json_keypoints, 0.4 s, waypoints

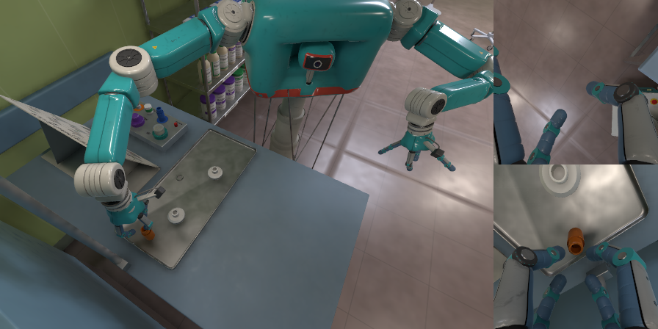R 509 -574 959, 1 0 -100, 88 -48 1, 36, tips 0 -25 123, 24 0 123, 0 25 123, -25 0 123. L 419 273 993, 27 28 -92, 66 -75 -4, 36, tips 0 25 124, 96 0 108, 0 -24 123, -96 0 108. Base. Camera 793 -333 1578, -58 10 -81, 13 99 3
{"right": {"points": [507.6, -574.0, 1079.0, 484.3, -560.0, 958.8, 533.4, -587.1, 959.2], "thumb": [0.0, -24.9, 123.3], "index": [24.5, 0.0, 122.8], "middle": [0.0, 24.6, 123.0], "ring": [-24.7, 0.0, 122.8]}, "left": {"points": [386.1, 239.5, 1103.9, 437.0, 252.4, 992.5, 400.3, 294.2, 994.5], "thumb": [0.0, 24.9, 123.6], "index": [96.5, 0.0, 108.3], "middle": [0.0, -24.1, 123.4], "ring": [-96.3, 0.0, 108.4]}, "base": [0.0, 0.0, 0.000]}

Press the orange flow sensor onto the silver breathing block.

{"right": {"points": [507.3, -573.2, 1072.7, 484.1, -559.1, 952.5, 533.3, -586.2, 952.9], "thumb": [0.0, -24.7, 123.3], "index": [24.2, 0.0, 122.6], "middle": [0.0, 24.7, 123.0], "ring": [-24.8, 0.0, 122.8]}, "left": {"points": [386.3, 239.5, 1103.8, 437.4, 252.3, 992.4, 400.3, 294.5, 994.4], "index": [96.0, 0.0, 108.6], "middle": [0.0, -24.9, 123.5]}}
